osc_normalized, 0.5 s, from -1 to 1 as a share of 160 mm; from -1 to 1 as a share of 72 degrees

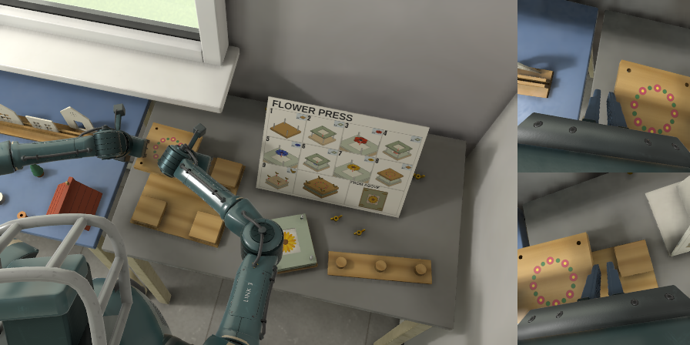R 561 108 88, 49 5 -87, 12 -99 1, 13. L 536 283 87, 49 9 -87, 15 -99 -2, 13. Base. Camera 42 -307 1358, 39 18 -90, 42 -91 0

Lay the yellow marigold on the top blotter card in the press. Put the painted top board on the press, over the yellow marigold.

[-0.254, -0.408, 0.006, -0.006, -0.002, -0.173, 0.75, -0.039, -0.403, 0.006, -0.003, -0.001, -0.171, 0.74, 0.000, 0.000, 0.000]
